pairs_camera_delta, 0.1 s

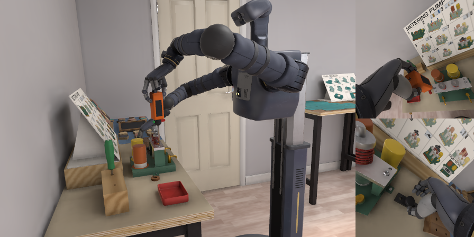R -144 128 1261, 5 98 20, -98 9 -19, 42, tips 15 18 124, 21 75 125, 4 75 125, -12 76 122, -27 78 109. L -85 -78 984, 3 98 22, 88 -13 46, 36, tips 13 -21 124, 25 -72 125, 7 -73 126, -10 -43 56, -22 -42 51. Base. Camera 426, -5 -98 -20

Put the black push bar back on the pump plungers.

R: position x=+0 y=+0 z=+0 grip=+1 thumb thumb_x=+0 thumb_y=+0 thumb_z=+0 index index_x=+0 index_y=+0 index_z=+0 middle middle_x=+0 middle_y=+0 middle_z=+0 ring ring_x=+0 ring_y=+0 ring_z=+0 | L: position x=+0 y=+0 z=+0 grip=-15 thumb thumb_x=+5 thumb_y=-30 thumb_z=-9 index index_x=-2 index_y=+14 index_z=-3 middle middle_x=-1 middle_y=+15 middle_z=-5 ring ring_x=+0 ring_y=+0 ring_z=+0 little little_x=+1 little_y=+1 little_z=+1 | base forward=+0 left=+0 turn_left=+0.0
